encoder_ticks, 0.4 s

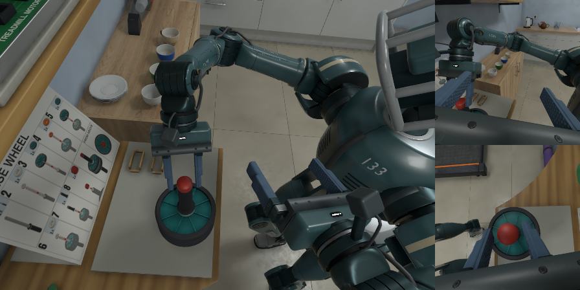R joints 102 27 -75 85 -69 82 -23, 493 -15 1128, 5 50 -86, 100 -9 0, 46. L joints 66 40 -17 122 -65 70 -19, 341 71 1267, 6 -97 -22, -97 -1 -24, 110. Torso joints 363. Base. Camera 527 253 1625, -20 -56 -80, -97 24 7
3203,2357,1189,3011,1263,2986,1787,46,2795,2502,1857,3435,1306,2849,1837,110,363,0,0,2048

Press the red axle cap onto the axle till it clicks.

3222,2362,1198,2996,1279,3017,1781,70,2794,2502,1857,3435,1305,2849,1837,110,363,0,0,2048
